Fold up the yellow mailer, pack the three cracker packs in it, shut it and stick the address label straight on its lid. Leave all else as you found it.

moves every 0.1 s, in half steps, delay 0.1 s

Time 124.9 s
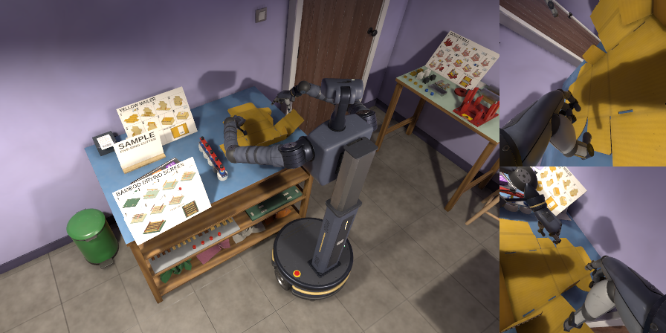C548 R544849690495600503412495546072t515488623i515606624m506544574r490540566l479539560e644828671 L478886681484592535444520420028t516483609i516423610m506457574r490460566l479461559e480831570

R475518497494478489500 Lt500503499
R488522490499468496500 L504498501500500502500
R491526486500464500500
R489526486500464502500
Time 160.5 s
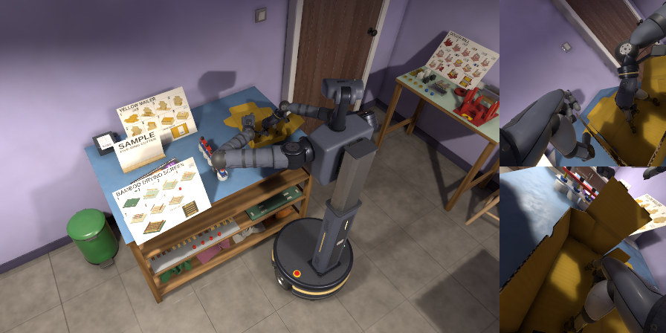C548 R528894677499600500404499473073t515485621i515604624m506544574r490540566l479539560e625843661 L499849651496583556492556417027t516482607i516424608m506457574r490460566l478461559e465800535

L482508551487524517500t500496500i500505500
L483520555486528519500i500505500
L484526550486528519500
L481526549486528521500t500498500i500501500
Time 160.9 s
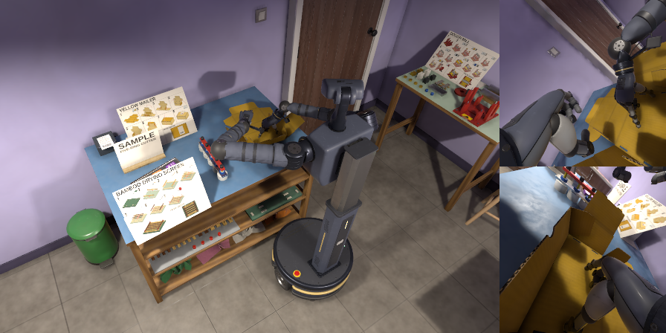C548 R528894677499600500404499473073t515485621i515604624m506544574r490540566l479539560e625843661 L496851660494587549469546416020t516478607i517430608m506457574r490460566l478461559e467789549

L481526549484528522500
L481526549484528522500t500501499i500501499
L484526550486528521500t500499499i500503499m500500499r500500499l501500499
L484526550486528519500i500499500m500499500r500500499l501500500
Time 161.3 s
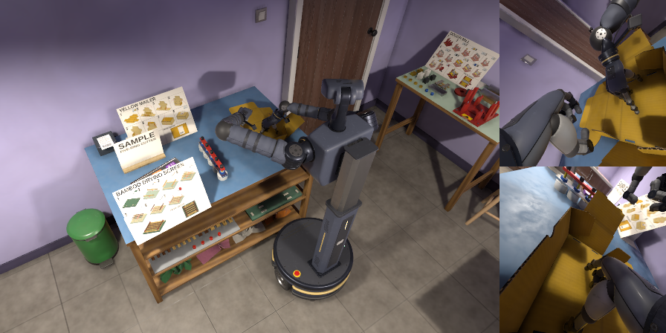C548 R528894677499600500404499473073t515485621i515604624m506544574r490540566l479539560e625843661 L493856669490590541446530422018t516477606i517431607m506457574r490460566l478461559e474778568

L483526548486526519500i500499500r500501500e540492575
L483526548486526521500m500500501r500500501e536510568
L483528548486528521500e536524564
L483532548486528519500e535540562
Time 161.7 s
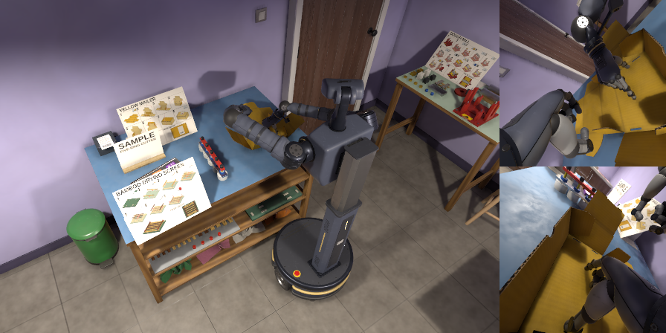C548 R528894677499600500404499473073t515485621i515604624m506544574r490540566l479539560e625842661 L489861679483592535427512433017t516475606i517431607m506456574r490460566l479461559e482779583

L483550546489520515500e530562555
L480570543494512509500e523586542
Re498512492 L477582537e521602532
L476584533e528606525
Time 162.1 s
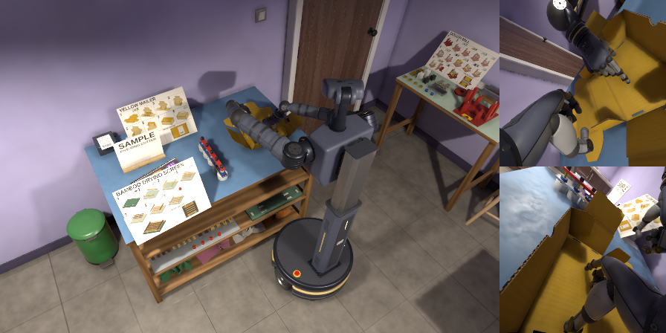C548 R528894677499600500404499473073t515485621i515604624m506544574r490540566l479539560e625842661 L487870687479593531418500443017t516475606i517431607m506456575r490460567l479461559e487790592

L479570527e533588524
L486552519
Rt496507501 L491528514
L495512507
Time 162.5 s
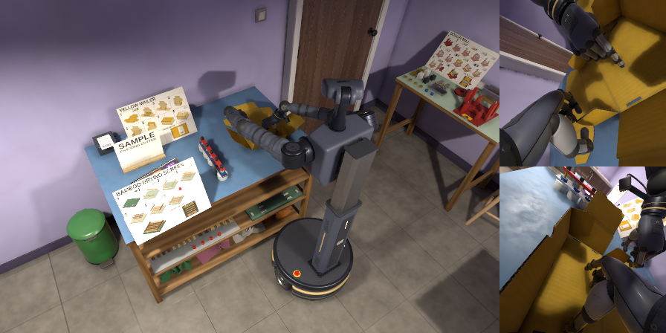C548 R528894677499600500404499473073t515485621i515604624m506544574r490540566l479539560e625843661 L483885692479593531418500443017t516475606i517431607m506456575r490460567l479461559e495811598

hold
hold
hold
hold
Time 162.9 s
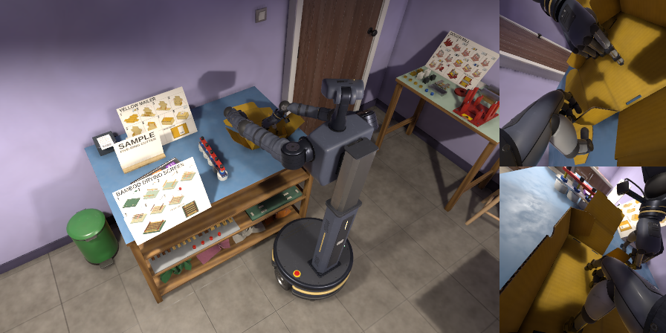C548 R528894677499600500404499473073t515485621i515604624m506544574r490540566l479539560e625843661 L483885692479593531418500443017t516475606i517431607m506457574r490460567l479461559e495811598

hold
L496506503
hold
hold
L497506505
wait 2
Lm499500500
hold
Lt501496501i500504501
Lm501500500
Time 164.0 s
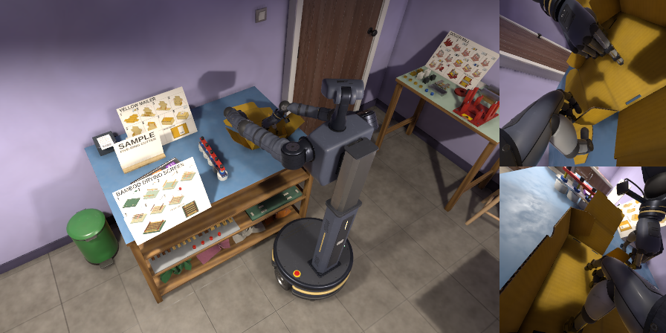C548 R528894677499600500404499473073t515485621i515604624m506544574r490540566l479539560e625843661 L483886692479593531418500443017t516475606i517431607m506457574r490460567l479461559e495811598

Lt501496500i501505500m501500500
Li501505500
Lt500498500i501505500
Li500505500
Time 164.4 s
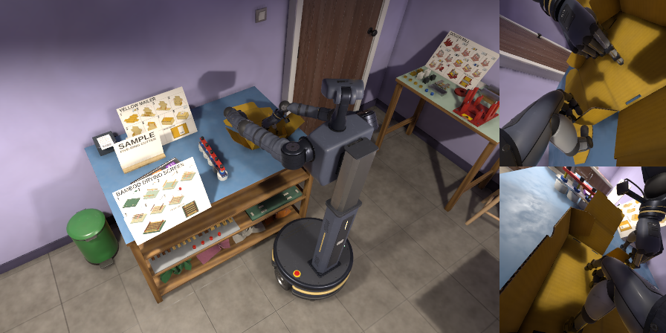C548 R528894677499600500404499473073t515485621i515604624m506544574r490540566l479539560e625843661 L483886692479593531418500443009t517471606i518436608m506457574r490460567l479461559e495811598

Rt497507501 Lt500498500i500505500
Lt500497500i500505500
Lt500496500i501505500
Lt500496500i501505500
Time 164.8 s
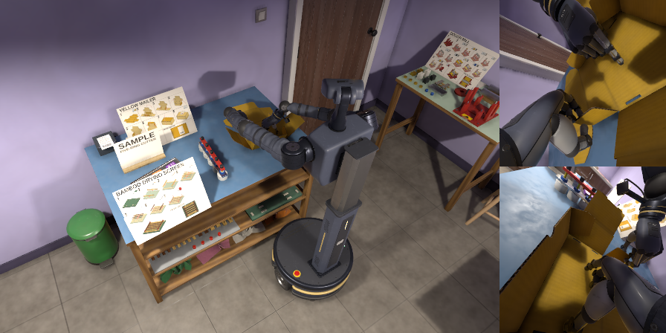C548 R528894677499600500404499473073t515485621i515604624m506544574r490540566l479539560e625843661 L483886692479593531418500443005t517469607i518442608m506457574r490460567l479461559e495811598

Lt500496500i501505500
Lt500497500i500505500
Lt500497500i500500499
Lt500501499i500501499
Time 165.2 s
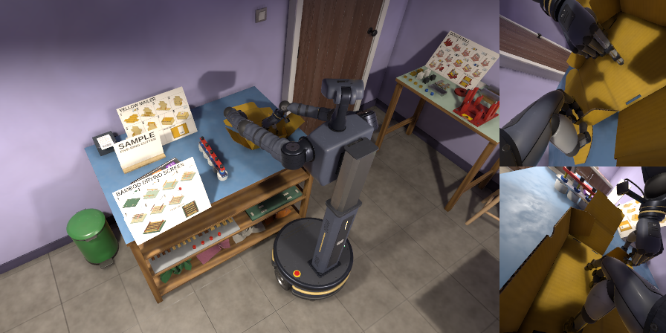C548 R528894677499600500404499473073t515485621i515604624m506544574r490540566l479539560e625843661 L483886692479593531418500443000t517464607i519448609m507457574r490460567l479461559e495811598

Ri503488503 Lt501495496i502507495m500500499r500500498l500500499
Lt502488492i503513492m500500497r500500497l500500497
Lt502485491i503515490
Lt502485491m500500497r500500497
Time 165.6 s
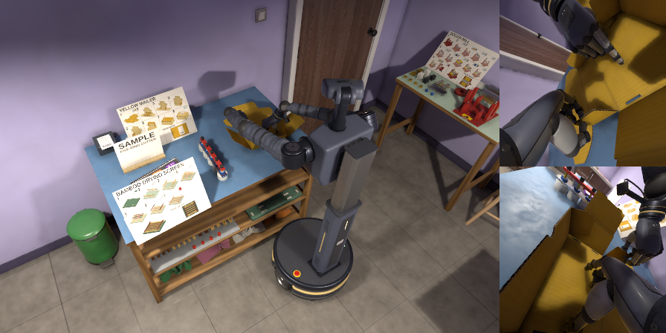C548 R528894677499600500404499473073t515485621i515604624m506544574r490540566l479539560e625843661 L483886692479593531418500443000t517463606i520449607m507457572r490460564l479461558e495811598

Lt502484490i503516489m500500497r500500497l501499498
Lt503483490i504516488m500500497l501499498
Lm500500497r500500497l501499498
Lm500500497r500500497l500500498
